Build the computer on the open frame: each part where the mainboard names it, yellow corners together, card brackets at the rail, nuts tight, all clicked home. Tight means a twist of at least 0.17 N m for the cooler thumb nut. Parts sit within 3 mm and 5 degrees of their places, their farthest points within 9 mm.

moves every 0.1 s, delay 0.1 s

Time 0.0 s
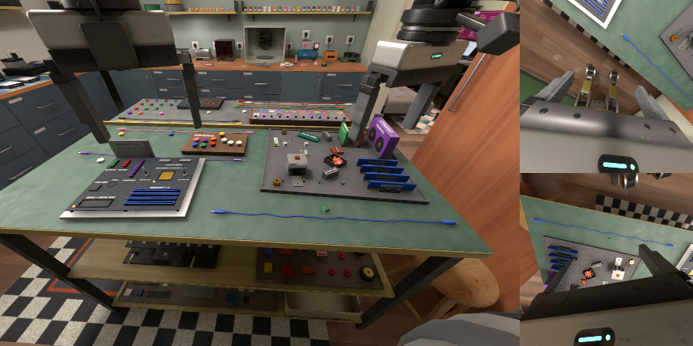C540 R552539325500600500407500464110e607494281 L461532312500600500593500536110e411490261 E480540

hold
E490500
E464500
E431501
E403501
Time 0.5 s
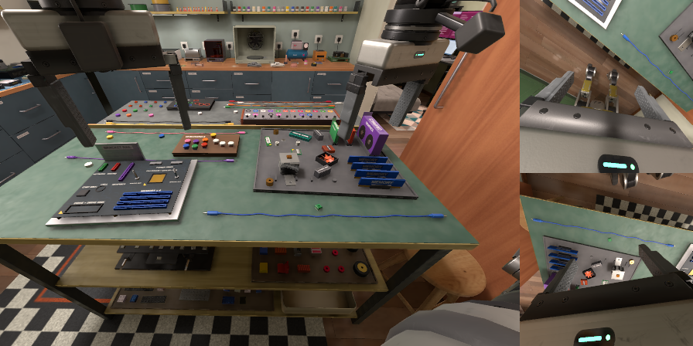C540 R544539329500600500410500457110e603494289 L455532308500600500590500543110e409490254 E475540

E391501
E399501
E428500
hold
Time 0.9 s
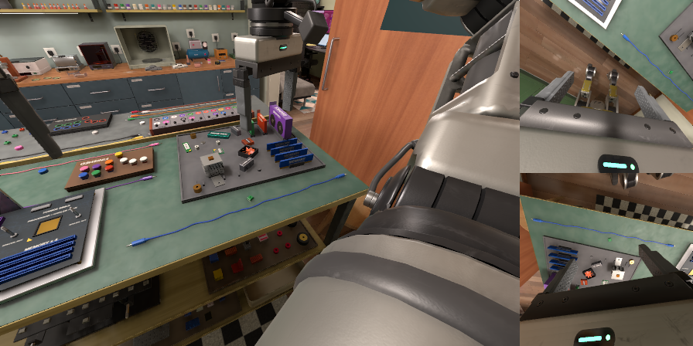C540 R498539339500600500436500423110e568494327 L426532282500600500564500577110e406490214 E450540

hold
hold
hold
hold
hold
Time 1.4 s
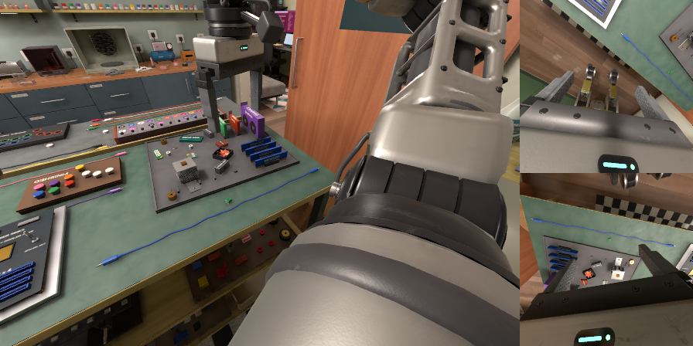C540 R488539338500600500443500418110e559494333 L421532275500600500557500582110e408490205 E445540

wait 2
R502501501500501500500
R504501503
R507502505500502501500e507505499
R509504506499504501500e511506498
R511505507499505501500e512508498
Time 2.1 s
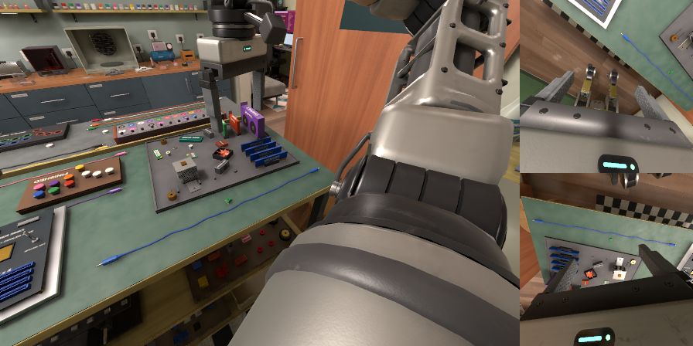C540 R489540339499600500442500419110e561496333 L421532275500600500557500582110e408490205 E445540

R513507507499505502500e514513499
R514509507498505502500e515515499
R514511507498505502500e514518500
R513513506497504502500e513520501
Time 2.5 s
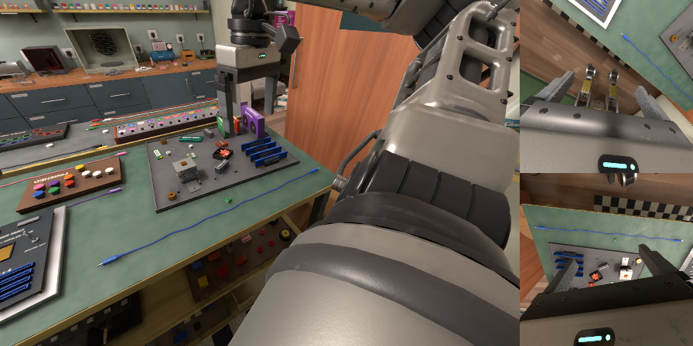C540 R495543342497600498436496423110e567501333 L421532275500600500557500582110e408490205 E445540

R511515505497503502500e512522502
R509517503497503502500e511524502
R506519500496502502500e508526503
R502520498496500502500e504527505
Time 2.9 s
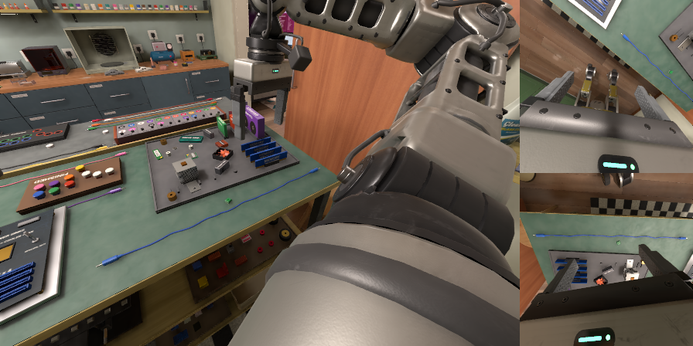C540 R499549344493600494432491427110e572511333 L421532275500600500557500582110e408490205 E445540

R498520496496499502500e500527507
R495519494497498501500e496528509
R491518492497496501500e492525510
R488518491498494501500e489522512
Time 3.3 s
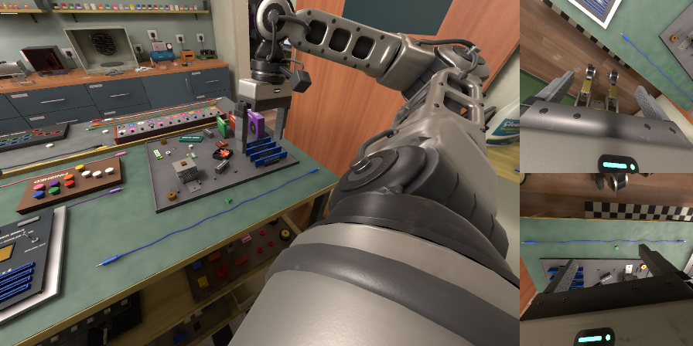C540 R499557343490599488433484427110e572522336 L421532275500600500557500582110e408490205 E445540

R486516490499493500500
R484513489500492500500
R483511489501492499500e480514512 Le500500500
R483508489502492499500e479510512
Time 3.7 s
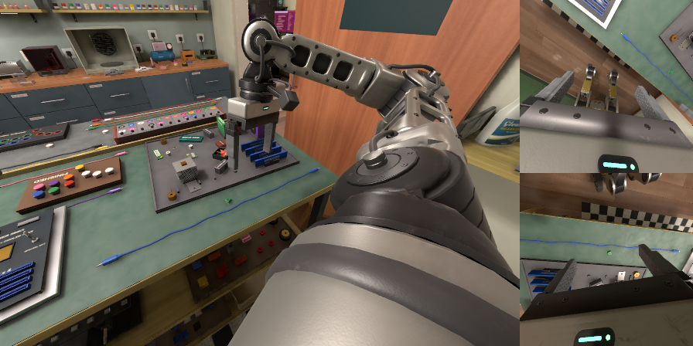C540 R493564338491598485441483421110e566531341 L421532275500600500557500582110e408490205 E445540

R483506490504491499500e479505511
R485505490504491498500e479502509 Le500499500
R487503492505492498500e480499509
R488502493505493498500e482498507 Le500502500
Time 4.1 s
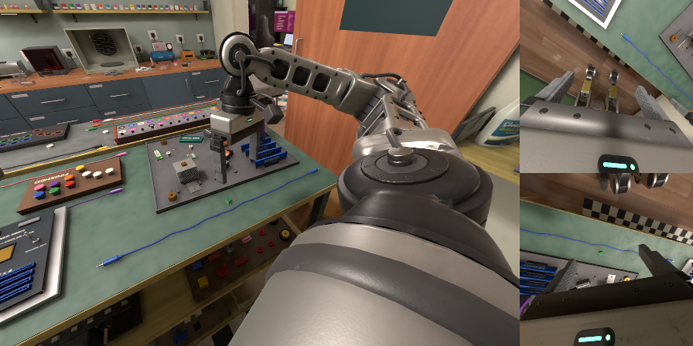C540 R486568334495599489451488414110e558535345 L421532275500600500557500582110e408490205 E445540

R490501494505493499500e485496506
R492500495505494499500e487496505
R493500497504495499500e488496505
R495500498503497498500e491496504
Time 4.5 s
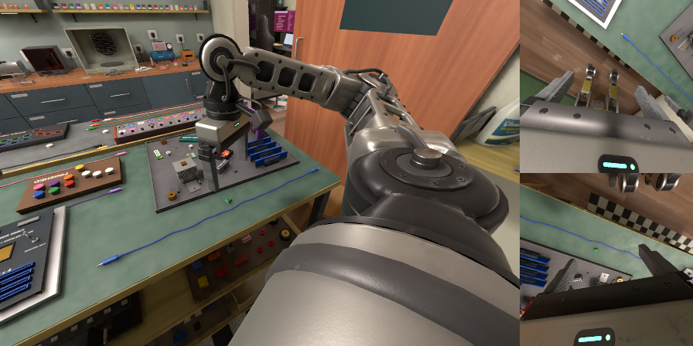C540 R482568331498600496460496408110e551533348 L421532275500600500557500582110e408490205 E445540

R497500499502498499500e494497503
R498500499502498500500e496498501
R499500499501499500500e497499500
Re499500500
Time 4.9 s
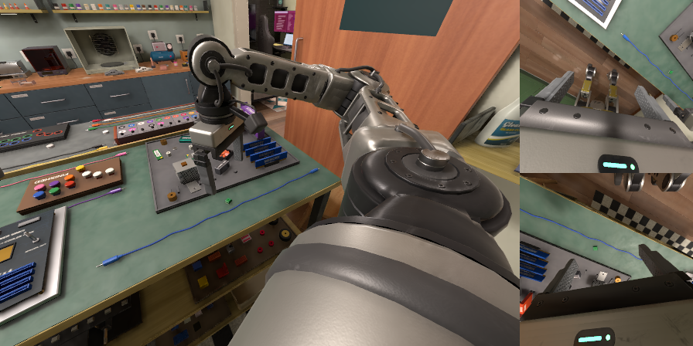C540 R480568331500600500464500407110e547532348 L421532275500600500557500582110e408490205 E445540

hold
hold
hold
B506500497
B520500490
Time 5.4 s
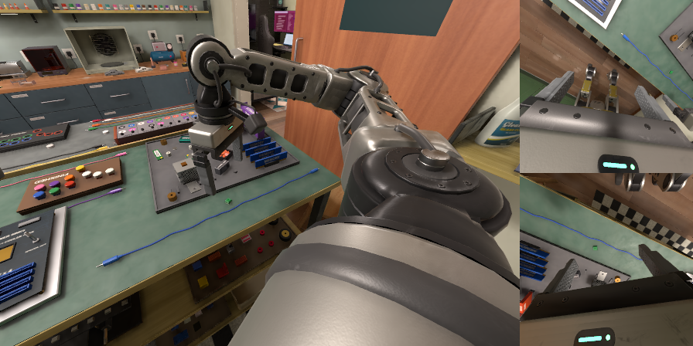C540 R480568330500600500464500407110e547532348 L421533275500600500557500582110e408490205 E445540

B536499482
B546499478
R499501502 B548499477
B541500480
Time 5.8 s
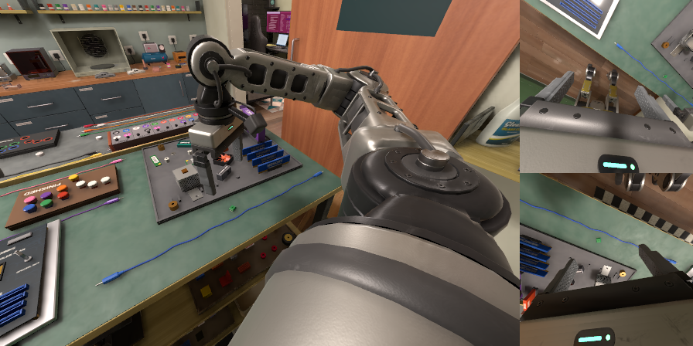C540 R480568330500600500464500407110e547532348 L421533275500600500557500582110e408490205 E445540

B527500486
B510500497
B500499511
B497500528
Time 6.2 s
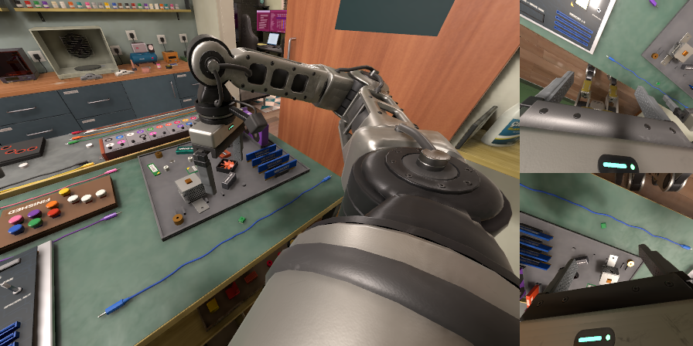C540 R480568331500600500464500407110e548532348 L421533275500600500557500582110e408490205 E445540

R499500499 L499500499 B499500544
R497500500 B500500556
B500500564
B500500568
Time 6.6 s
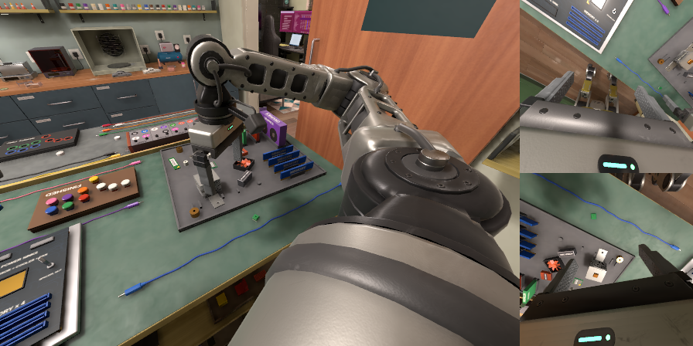C540 R480568330500600500464500407110e547532348 L421533275500600500557500582110e408490205 E445540

B500500567
R499500500 B501500561
L500500500 B501500550
B500500535
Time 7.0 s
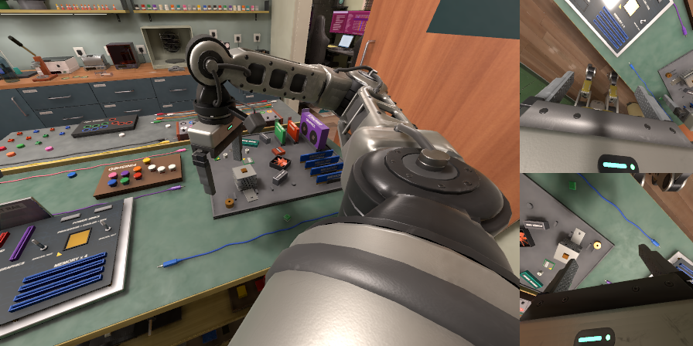C540 R480568331500600500464500407110e547532349 L421533275500600500557500582110e408490205 E445540

R501500500 B500500518
R502500500
L501500502
hold
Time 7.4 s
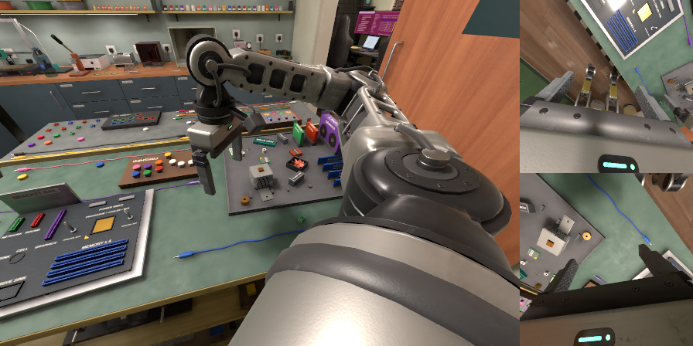C540 R480568331500600500464500407110e547532349 L421533275500600500557500582110e408490205 E445540

hold
hold
R501502504500504500500 L497500496
R503504509500509500460 L494500490
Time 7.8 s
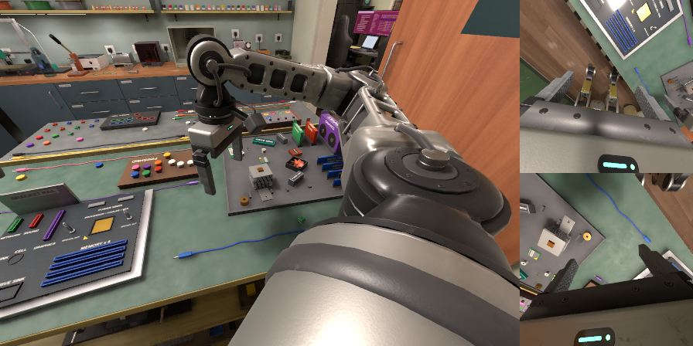C540 R480568331500600500464500407110e547532349 L421533275500600500557500582110e408490206 E445540

R506505516500517500460 L489500481
R508506522500525500460 L484500474
R510507529500532500479 L479500467
R511508533500536500500 L477500462e491505462
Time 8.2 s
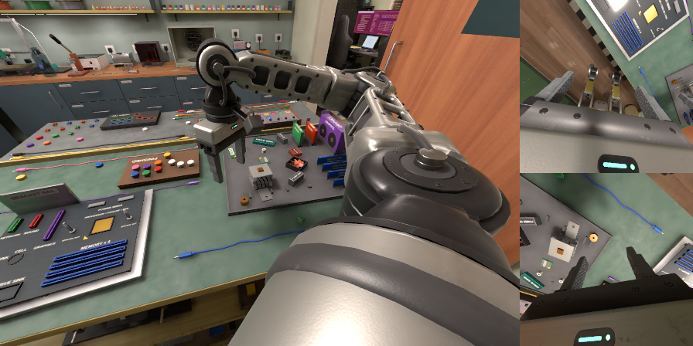C540 R482570337500600500443500418068e551532347 L417533268500600500557500582110e405491198 E445540

R512509535500537500500 L476500460
R512509534501538500500 L476499460
R512509534501538500500 L476500460
R511509535500538500500 L476500460
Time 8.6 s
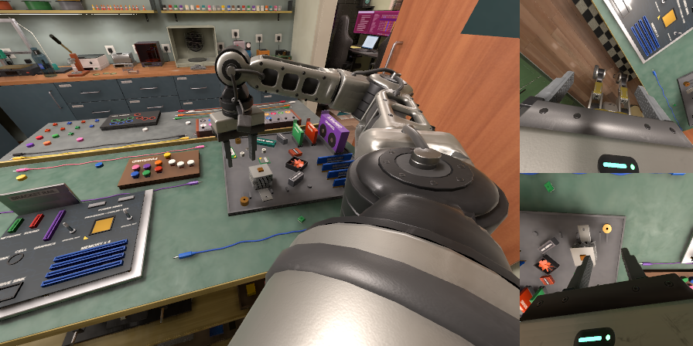C540 R487574352500600500408500460052e557533345 L407533251500600501557500582110e401495181 E445540

R512510535500537500500 L476500461e501510465
R512510534500537500500 L475500461e503510466
R512511534500538500500 L475500460e504512468
R511512535501538500500 L476500460
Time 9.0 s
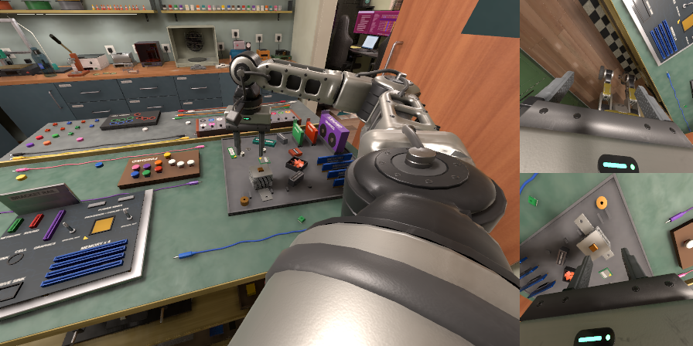C540 R492578366500600499401500515052e560533344 L396533234500600500557500582110e401500165 E445540

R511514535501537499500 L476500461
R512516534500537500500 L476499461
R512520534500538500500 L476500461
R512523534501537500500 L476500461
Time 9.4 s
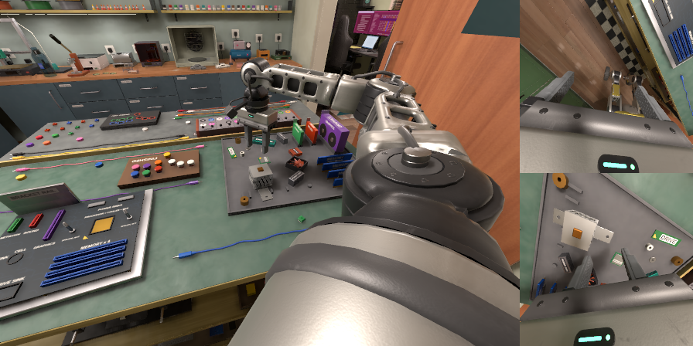C540 R497584381500600499425500566052e558534345 L386532217500600501557499582110e404506153 E445540

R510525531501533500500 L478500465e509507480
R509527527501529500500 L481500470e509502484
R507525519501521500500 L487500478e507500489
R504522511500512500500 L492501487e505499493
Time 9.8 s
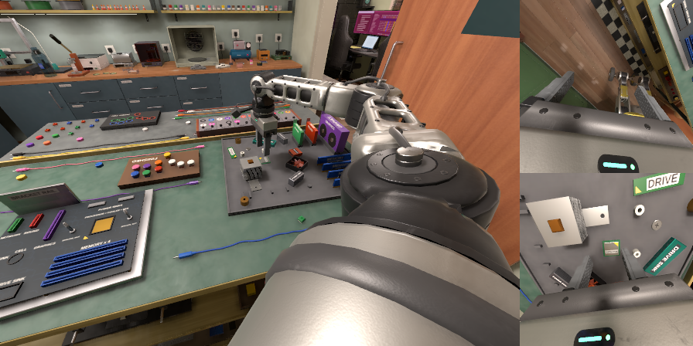C540 R501595395500600500466500594052e554537346 L377532202500600501557499582110e407510145 E445540

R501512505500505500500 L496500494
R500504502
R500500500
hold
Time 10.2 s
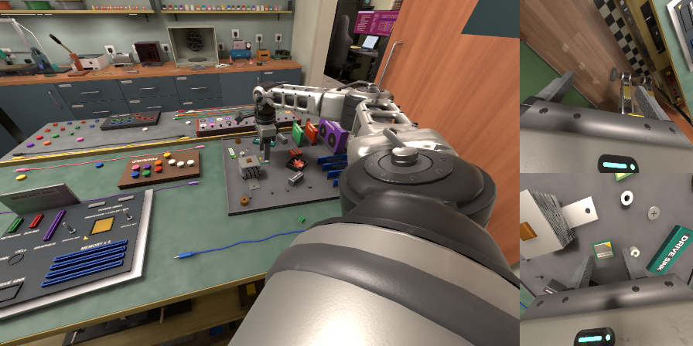C540 R502601398500600500477500597052e552538347 L375533198500600500557500582110e408510143 E445540

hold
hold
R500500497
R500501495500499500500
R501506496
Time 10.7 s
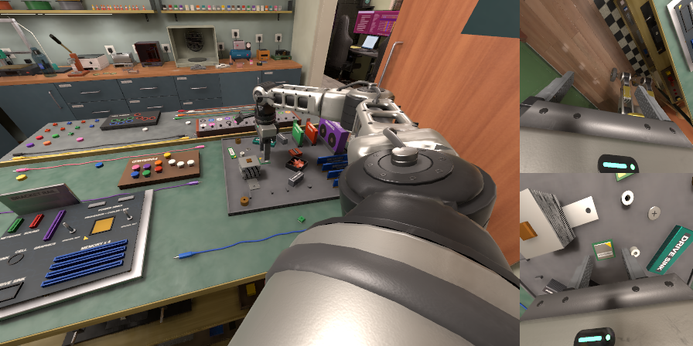C540 R502601397500600500476500597052e553538346 L375533198500600500557500582110e408510143 E445540

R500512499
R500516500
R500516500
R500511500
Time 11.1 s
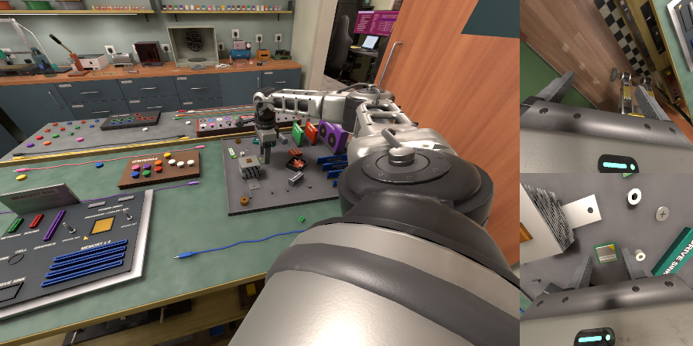C540 R502605396500600500476500597052e553539346 L375533198500600500557500582110e408510143 E445540

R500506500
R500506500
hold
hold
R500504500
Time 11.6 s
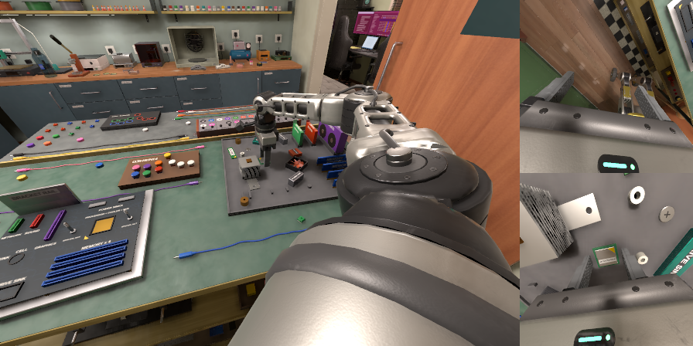C540 R502607397500600500476500597052e553540347 L375533198500600500557500582110e408510143 E445540

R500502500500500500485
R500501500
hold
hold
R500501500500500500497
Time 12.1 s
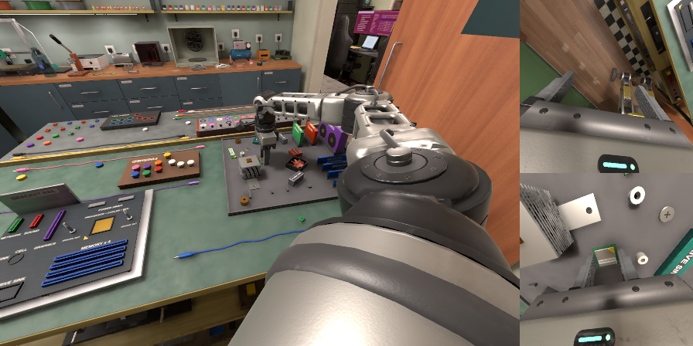C540 R502607396500600500476500597039e553540346 L375533198500600500557500582110e408510143 E445540

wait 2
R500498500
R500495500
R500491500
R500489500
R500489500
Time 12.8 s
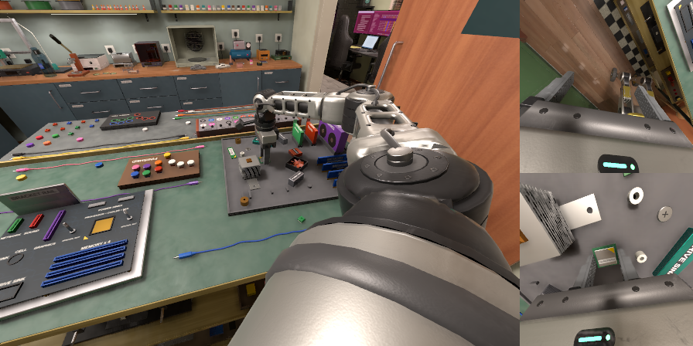C540 R503605396500600500476500597039e553539346 L375533198500600500557500582110e408510143 E445540

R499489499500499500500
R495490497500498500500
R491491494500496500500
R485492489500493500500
